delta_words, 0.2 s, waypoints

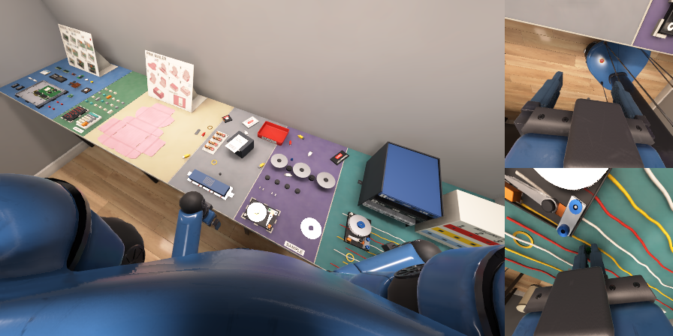R 537 806 50, 0 100 0, 94 0 33, 10. L -195 747 192, 0 100 0, 89 0 -46, 94. Base. Camera 821, 0 85 53, 100 0 0

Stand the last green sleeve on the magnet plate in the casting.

R up 6 tipaway 0 close 4 L up 1 tipaway 0 B501500500
